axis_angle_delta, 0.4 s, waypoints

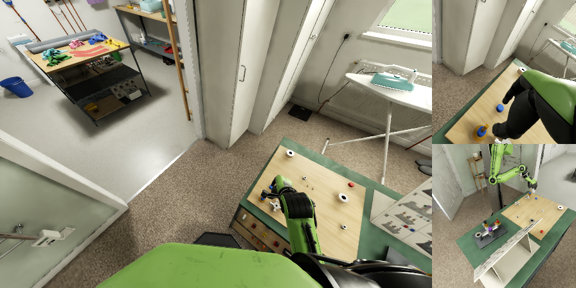R 364 -216 112, 5 11 -99, 92 -39 1, 26, tips 15 18 124, 15 75 126, 6 43 74, -10 40 66. Base. Camera 124 6 734, 60 5 -80, 9 -100 0

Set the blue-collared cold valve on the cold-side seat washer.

position: -1.6 2.0 -0.5; rotation: 0.13 0.01 0.99 4.0; gripper: 2.6; thumb: 0.0 0.1 0.0; index: 0.0 -0.1 0.0; middle: 0.0 0.0 0.0; ring: 0.0 0.0 0.1
base: 0.0 0.0 0.0
